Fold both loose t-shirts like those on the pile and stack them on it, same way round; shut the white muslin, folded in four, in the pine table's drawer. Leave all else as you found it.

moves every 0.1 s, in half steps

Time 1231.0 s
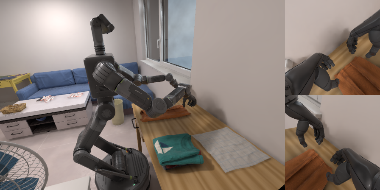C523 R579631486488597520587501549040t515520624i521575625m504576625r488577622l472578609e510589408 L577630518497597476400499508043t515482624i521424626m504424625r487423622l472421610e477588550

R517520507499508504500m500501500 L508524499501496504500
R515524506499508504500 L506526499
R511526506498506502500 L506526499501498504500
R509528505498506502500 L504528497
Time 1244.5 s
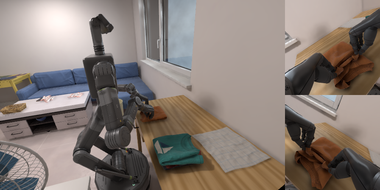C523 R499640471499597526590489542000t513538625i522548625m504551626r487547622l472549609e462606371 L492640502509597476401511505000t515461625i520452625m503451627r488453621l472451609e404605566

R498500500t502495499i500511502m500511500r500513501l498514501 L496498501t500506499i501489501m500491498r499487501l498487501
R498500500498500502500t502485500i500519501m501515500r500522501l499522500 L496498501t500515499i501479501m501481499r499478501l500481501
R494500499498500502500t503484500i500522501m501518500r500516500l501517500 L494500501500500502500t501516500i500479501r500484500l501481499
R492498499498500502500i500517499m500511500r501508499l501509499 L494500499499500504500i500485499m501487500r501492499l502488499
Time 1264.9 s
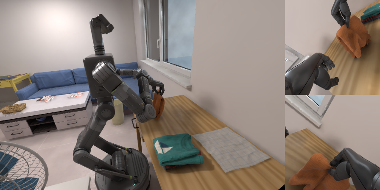C523 R525602490518598504596481522000t515536624i521549625m502547625r487547621l472549609e496603417 L508616542516598492411518543033t515477624i521429625m504429625r488429622l472427609e412575595

R511464494501500494500
R511468494
R509474494502498498500e516486501
R506484497
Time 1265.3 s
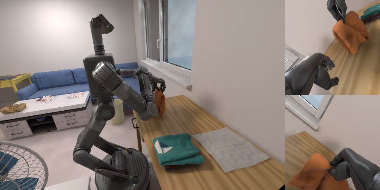C523 R528595489521598505595478522000t515536624i521549625m502547625r487547621l472549609e499600418 L508616542516598492411518543033t515477624i521429625m504429625r488429622l472427609e412575595

hold
hold
hold
hold
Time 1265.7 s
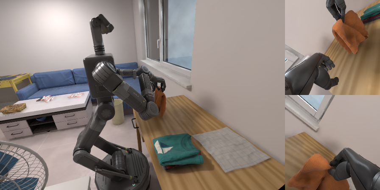C523 R528595489522598505595478522000t515536624i521549625m502547625r487547621l472549609e500600418 L508616542516598492411518543033t515477624i521429625m504429625r488429622l472427609e412575595

hold
R499498496
hold
hold
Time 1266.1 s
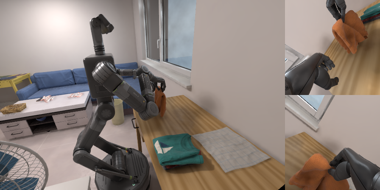C523 R528595489522598505595478522000t515536624i521549625m502547625r487547621l472549609e500600418 L508616542516598492411518543033t515477624i521429625m504429625r488429622l472427609e412575595

hold
hold
hold
hold
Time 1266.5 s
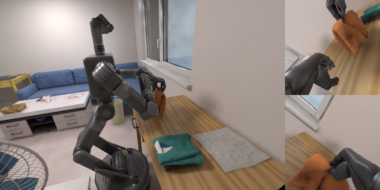C523 R528595489522598505595478522000t515536624i521549625m502547625r487547621l472549609e500600418 L508616542516598492411518543033t515477624i521429625m504429625r488429622l472427609e412575595

hold
hold
hold
hold
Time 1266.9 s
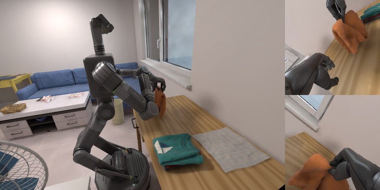C523 R528595489522598505595478522000t515536624i521549625m502547625r487547621l472549609e500600418 L508616542516598492411518543033t515477624i521429625m504429625r488429622l472427609e412575595

hold
hold
hold
hold
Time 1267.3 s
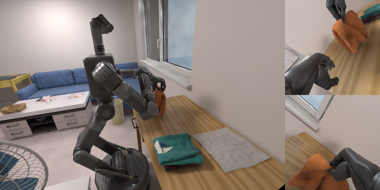C523 R528595489522598505595478522000t515536624i521549625m502547625r487547621l472549609e500600418 L508616542516598492411518543033t515477624i521429625m504429625r488429622l472427609e412575595

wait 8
R508494489
R519490481
R526488475500500498500
R528486473
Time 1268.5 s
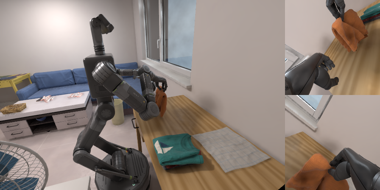C523 R531593486522597505595478522000t515536624i521549625m502547625r487547621l472549609e501599415 L508616542516598492411518543033t515477624i521429625m504429625r488429622l472427609e412575595

R528484471
R529486469502498500500
R533486466
R532484462500498498500
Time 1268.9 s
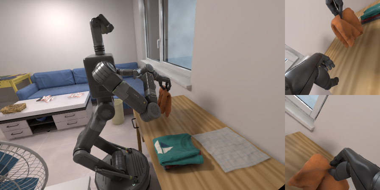C523 R537591480522597506595477523000t515536624i521549625m502547625r487547621l472549609e502598409 L508616542516598492411518543033t515477624i521429625m504429625r488429622l472427609e412575595

R534484460
R534484458502500498500
R533486454e505486457
R535488452
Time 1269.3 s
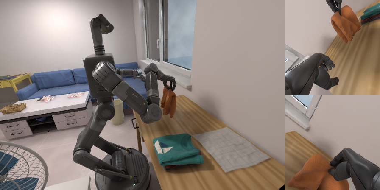C523 R544588472523597506594476523000t515536624i521549625m502547625r487547621l472549609e503596402 L508616542516598492411518543033t515477624i521429625m504429625r488429622l472427609e412575595

R536488450500500498500
R536488450
R538488445502500498500
R537488443502500498500
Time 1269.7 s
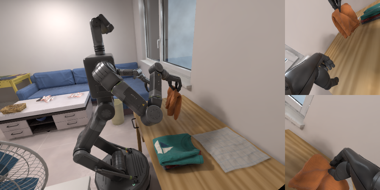C523 R552586462524597506594475524000t515536624i521549625m502547625r487547621l472549609e503593392 L508616542516598492411518543033t515477624i521429625m504429625r488429622l472427609e412575595

R537488441
R537488441499500496500
R535490440
R533490438501500496500
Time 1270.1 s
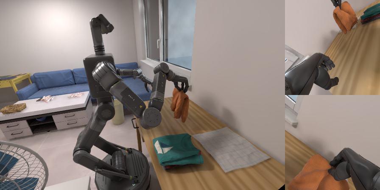C523 R560584450526596506593473524000t515536624i521549625m502547625r487547621l472549609e501591383 L508616542516598492411518543033t515477624i521429625m504429625r488429622l472427609e412575595

R528492437
R525492439
R520492438501500496500
R516494439
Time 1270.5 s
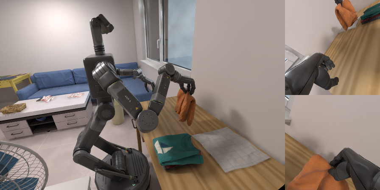C523 R565582438528596507593471524000t515536624i521549625m502547625r487547621l472549609e496588373 L508616541516598492411518543033t515477624i521429625m504429625r488429622l472427609e412575595

R514496437501502496500
R512494437501502496500e470478450
R510494438499500496500e465478449
R510494438499500496500
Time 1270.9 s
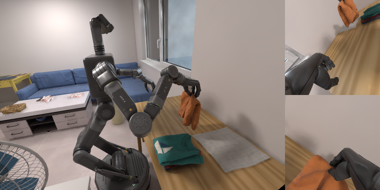C523 R568581425531595507592468523000t515536624i521549625m502547625r487547621l472549609e490585362 L508616541516598492411518543033t515477624i521429625m504429625r488429622l472427609e412575595

R509496440501500496500
R507496442501500494500
R503496443501500494500
R501496445501500496500 L500498500
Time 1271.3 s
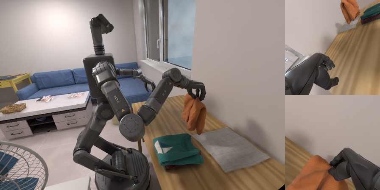C523 R569581413534594508591465523000t515536624i521549625m502547625r487547621l472549609e482581354 L508616541516598492411518543033t515477624i521429625m504429625r488429622l472427609e412575595

R502496447501500496500
R502498449501500496500
R500498451501500494500
R499498454
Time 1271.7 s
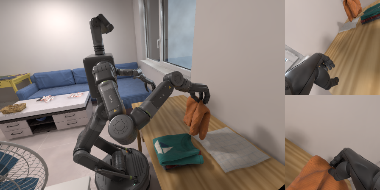C523 R570580402538592509589461523000t515536624i521549625m502547625r487547621l472549609e474579348 L508616541516598492411518543033t515477624i521429625m504429625r488429622l472427609e412575595

R497498458501500496500
R496498460501502496500
R494500464
R495500468499500496500
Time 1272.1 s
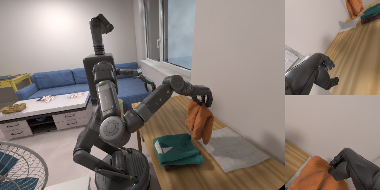C523 R569580394540591510589459522000t515536624i521549625m502547625r487547621l472549609e468578346 L508616541516598492411518543033t515477624i521429625m504429625r488429622l472427609e412575595

R499498482
hold
hold
hold
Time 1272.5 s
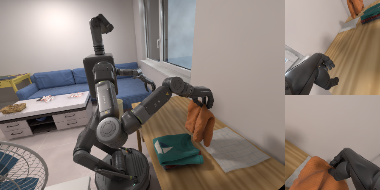C523 R569580391541591510588458522000t515536624i521549625m502547625r487547621l472549609e466578345 L508616541516598492411518543033t515477624i521429625m504429625r488429622l472427609e412575595

hold
hold
R500498502
R501498504
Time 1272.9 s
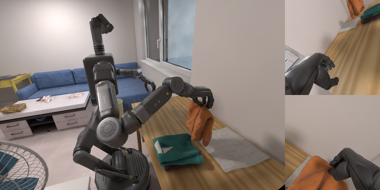C523 R569580391541591510588458522000t515536624i521549625m502547625r487547621l472549609e466578345 L508616541516598492411518543033t515477624i521429625m504429625r488429622l472427609e412575595

hold
hold
hold
hold
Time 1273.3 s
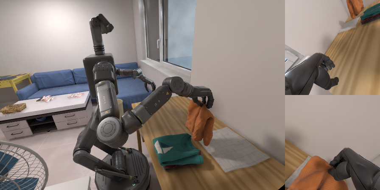C523 R569580392541591509588458522000t515536624i521549625m502547625r487547621l472549609e466578345 L508616541516598492411518543033t515477624i521429625m504429625r488429622l472427609e412575595

hold
hold
hold
hold
